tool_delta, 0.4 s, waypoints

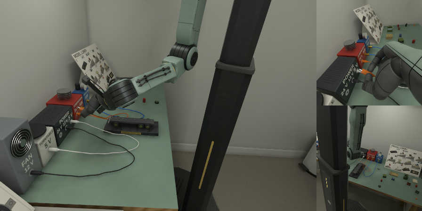R -255 367 606, -69 72 2, 2 -1 100, 0, tips 24 42 128, 25 66 131, 8 54 76, -14 51 67. Base. Camera 1263, 4 46 89, 100 -9 0

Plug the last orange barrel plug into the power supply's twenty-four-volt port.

R485483537500473504500t501510495i502490494m500500501r500500500
